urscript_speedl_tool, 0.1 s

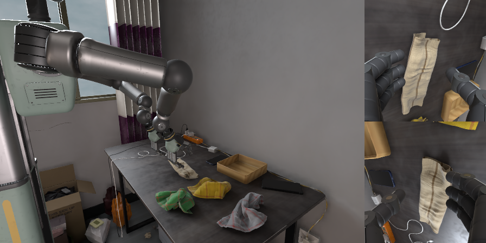R -4 412 923, 42 86 28, -72 50 -47, 59, tips 0 -39 145, 23 37 147, 0 38 147, -23 39 147. L -110 413 1085, 43 86 27, 72 -50 47, 59, tips 0 39 145, 23 -38 147, 0 -37 147, -23 -37 147. Base. Camera 1255, -1 23 97, 100 4 0

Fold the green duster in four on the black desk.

speedl(in_tool([0.002, -0.014, -0.068, 0.00, 0.00, 0.00]), a=5) # right
rq_move(135) # right
set_thumb([0.000, 0.000, 0.000]) # right
set_index([0.000, 0.000, 0.000]) # right
set_middle([0.000, 0.000, 0.000]) # right
set_ring([0.000, 0.000, 0.000]) # right
speedl(in_tool([0.004, 0.013, -0.065, 0.00, 0.00, 0.00]), a=5) # left
rq_move(134) # left
set_thumb([0.000, 0.000, 0.000]) # left
set_index([0.000, 0.000, 0.000]) # left
set_middle([0.000, 0.000, 0.000]) # left
set_ring([0.000, 0.000, 0.000]) # left
set_base([0.000, 0.000, 0.00])
